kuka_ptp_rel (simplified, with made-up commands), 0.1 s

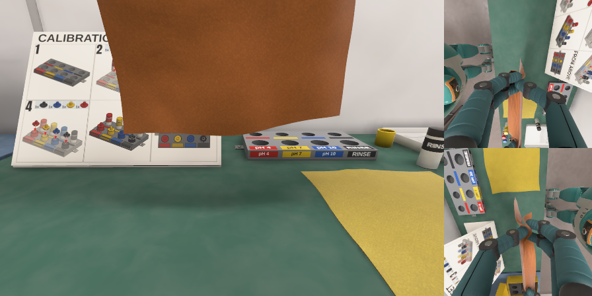R joints 131 58 -71 98 -61 104 75, 431 -95 1140, 0 0 -100, -100 3 0, 0, tips 0 7 140, 12 21 146, -12 20 146. L joints 132 60 -72 101 -60 103 73, 419 103 1140, 0 1 -100, 100 -3 0, 0, tips 0 4 141, 12 -2 144, -12 -4 145. Torso joints 429. Base. Head 0 20. Camera 196 0 1004, 94 0 -34, 0 -100 0

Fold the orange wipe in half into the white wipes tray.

R: PTP_REL {A1 0.02, A2 0.03, A3 -0.04, A4 0.10, A5 0.06, A6 -0.05, A7 0.05}
L: PTP_REL {A1 0.18, A2 -0.10, A3 -0.33, A4 -0.07, A5 0.08, A6 -0.21, A7 -0.05}
